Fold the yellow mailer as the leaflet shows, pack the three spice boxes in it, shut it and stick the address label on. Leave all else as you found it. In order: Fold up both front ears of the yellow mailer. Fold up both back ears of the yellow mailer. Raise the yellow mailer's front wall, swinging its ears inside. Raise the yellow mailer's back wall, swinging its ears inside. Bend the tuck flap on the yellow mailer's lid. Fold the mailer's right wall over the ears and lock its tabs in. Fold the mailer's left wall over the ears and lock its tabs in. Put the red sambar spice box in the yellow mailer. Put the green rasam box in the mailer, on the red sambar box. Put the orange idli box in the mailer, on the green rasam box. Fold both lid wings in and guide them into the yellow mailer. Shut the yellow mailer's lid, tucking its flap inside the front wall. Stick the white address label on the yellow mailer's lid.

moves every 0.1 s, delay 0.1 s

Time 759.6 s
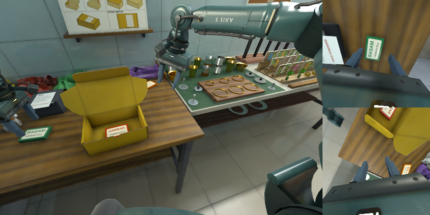C541 R504570362481598502412481543050e576515318 L376597334500600499516499401073e383527260

L495502503
hold
hold
hold
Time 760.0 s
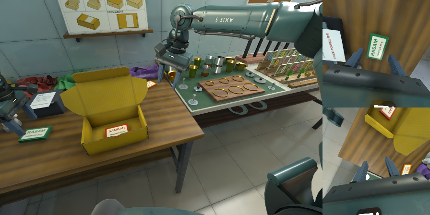C541 R504570362481598502412481543050e576515318 L374598335500600500519500402073e384529262

hold
L500504500
L500510500
L501516499
L501519499
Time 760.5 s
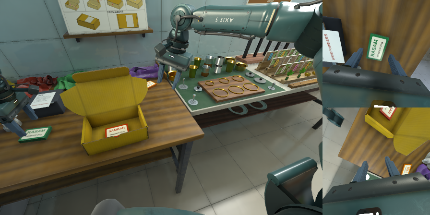C541 R504570362481598502412481543050e576515318 L374600335499600500519500402073e384530262

L501520499
L501520500
L501515500
L500509500
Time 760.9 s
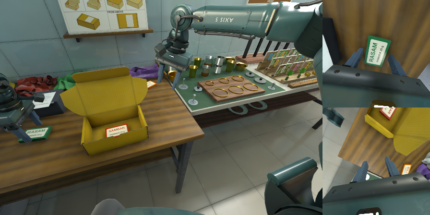C541 R504570362481598502412481543050e576515318 L374608335499600500519500402073e383533263

L499504501
hold
hold
L501499499500500499497
